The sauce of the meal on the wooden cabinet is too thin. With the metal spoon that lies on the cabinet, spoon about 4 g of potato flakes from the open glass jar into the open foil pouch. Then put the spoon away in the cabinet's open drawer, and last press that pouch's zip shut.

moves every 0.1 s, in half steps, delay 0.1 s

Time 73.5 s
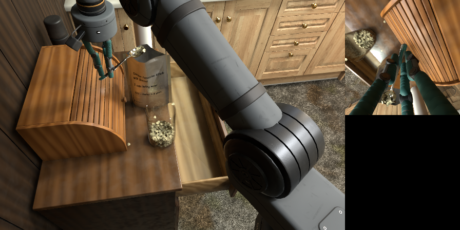C552 R451622390493600504406495467019e494540341

R504474510490494536500
R507474504490498536500
R510476502492500538500
R513478502492500538500
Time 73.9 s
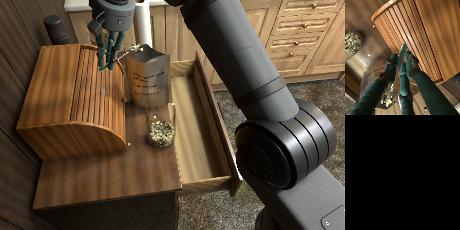C552 R452617393468595497413469462019e506535346

R516478502492500538500
R518482502493500537500
R521484502493500537500
R521486502495500538500
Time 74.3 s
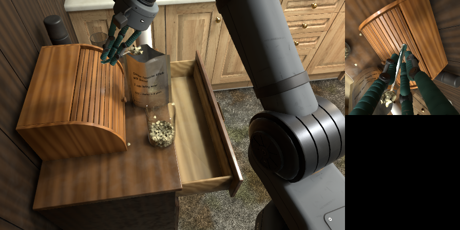C552 R456612393440579492428441464019e524530350

R523486504495500538500
R525488504495500538500
R525490504495500538500
R527490505495500538500
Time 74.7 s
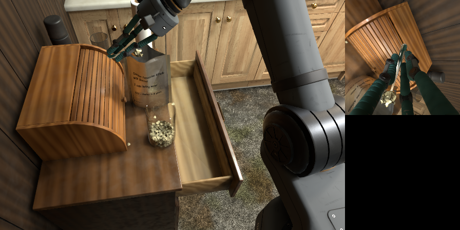C552 R461609394422561490445424466019e533532354

R527492505493498537500
R530492505496498537500
R530494505496500537500
R532496505495500538500
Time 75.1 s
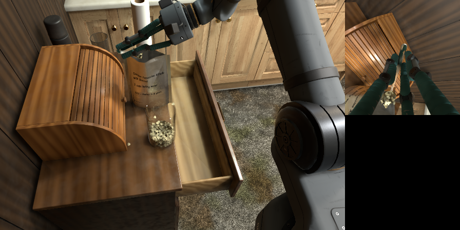C552 R467607395408536487469410470019e543541362

R532498505495500538500
R532502505496500537500
R532504505495500538500
R532506505495500538500
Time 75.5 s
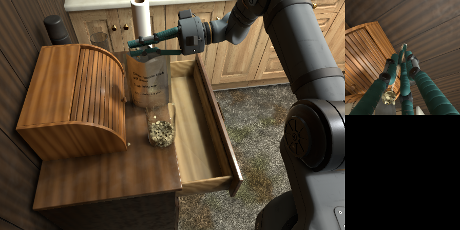C552 R474607396401509487495404473019e550556368

R531506504495500538500
R531508504495500538500
R530510505493502537500
R528512507495502535500
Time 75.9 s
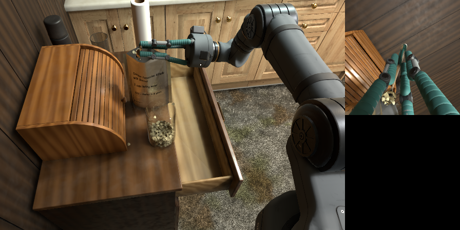C552 R481608397403479487523406477019e555578370

R524512505495504532500
R517510503496504525500
R510504502497502517500
hold
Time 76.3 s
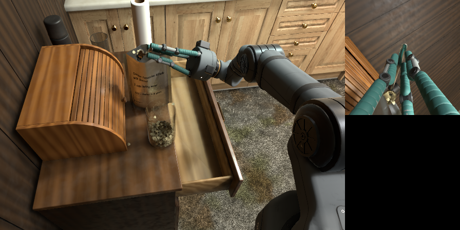C552 R486611398410457489544413479019e555600366

R501500501
hold
hold
hold
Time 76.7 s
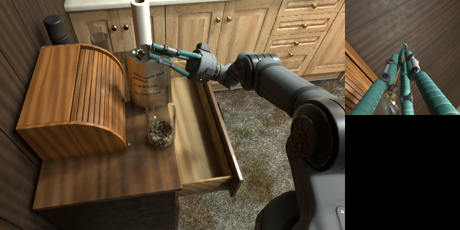C552 R487611399412454490547414480019e555603365

hold
R499486501497500497500
R494468503493500493500e511432517
R493446498486498485500e513388523
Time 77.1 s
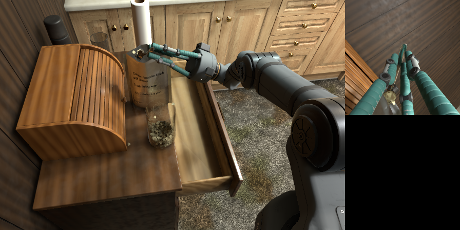C552 R486610399411455491546413481019e555601366

R493432493479498478500e515354516
R492430483475496474500
R493434469475494474500
R496446455475496474500
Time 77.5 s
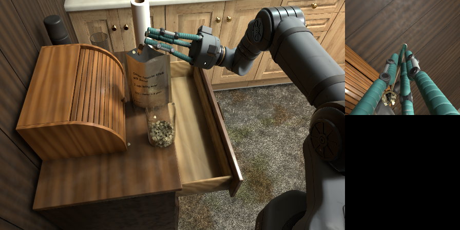C552 R485597398405468497532406495019e558571369

R500456445473496474500
R502470435473494474500
R502482429473494474500
R499502432473496474500
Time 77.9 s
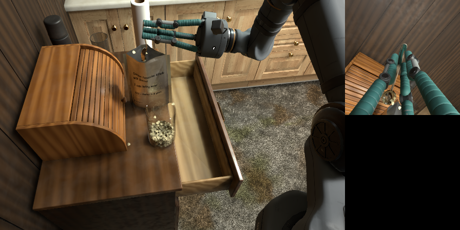C552 R485587384400490500510402517019e561538359

R496520440473496474500
R490542457473496474500
R484564474473496474500
R480584494475496477500
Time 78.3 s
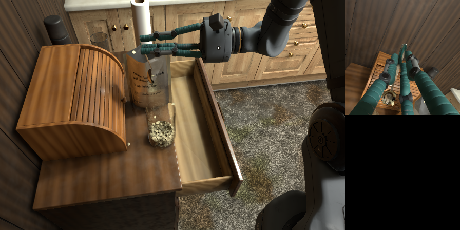C552 R484591373400508498492407535019e560530354

R481600506481498480500
R493606510490500493500
R504604507501500507500
R507600507507500513500
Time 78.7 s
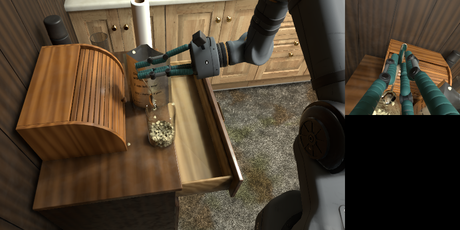C552 R481615373402518494481414548019e555548365

R505594506507502510500
R503584503505502506500
R501574501504502504500
R503560500
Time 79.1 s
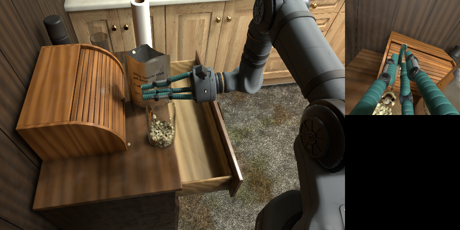C552 R482633374401510494488411544019e556567369

R503548500500500500500
R507536499506496495500
R513526496512494486500
R511520498508490476500
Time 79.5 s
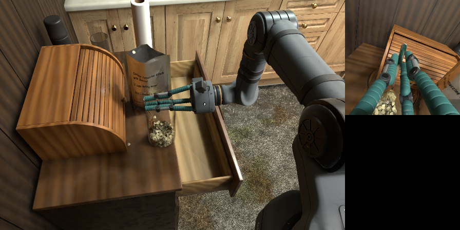C552 R482644374401510493488410542019e556579370

R504520499501486469500
R500520500495482466500
R503516500493480469500
R506512497495482474500
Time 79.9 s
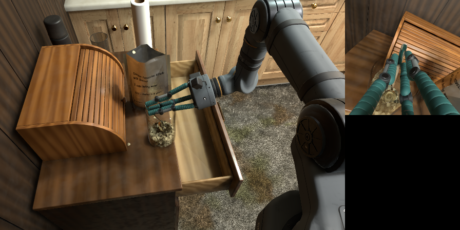C552 R484648374406530483466414538019e554569370

R507508496498486483500
R506502495499490487500
R502496496500492492500
R496488496500496492500
